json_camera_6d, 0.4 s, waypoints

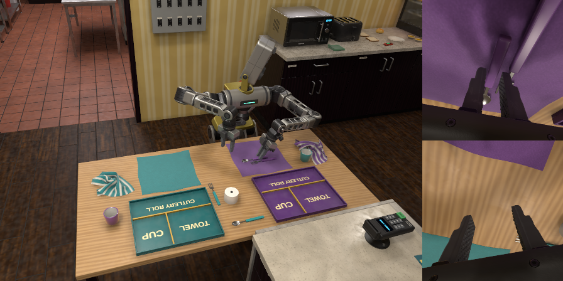R 85 34 1729, -4 81 58, 70 44 -56, 50. L 277 87 1874, -43 80 43, 30 57 -77, 19. Base. Camera 1178, 4 -81 -58
{"right": {"position": [0.085, 0.034, 1.729], "rotation": [0.715, -0.385, 0.583, 0.698, 0.441, -0.564], "gripper": 0.050}, "left": {"position": [0.277, 0.087, 1.874], "rotation": [0.855, 0.199, 0.479, 0.296, 0.570, -0.766], "gripper": 0.019}, "base": [0.000, 0.000, 0.000]}

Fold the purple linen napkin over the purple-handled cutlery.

{"right": {"position": [0.130, 0.072, 1.740], "rotation": [0.848, -0.274, 0.453, 0.528, 0.512, -0.678], "gripper": 0.050}, "left": {"position": [0.302, 0.070, 1.856], "rotation": [0.875, 0.159, 0.457, 0.297, 0.570, -0.766], "gripper": 0.025}, "base": [0.000, 0.000, 0.000]}
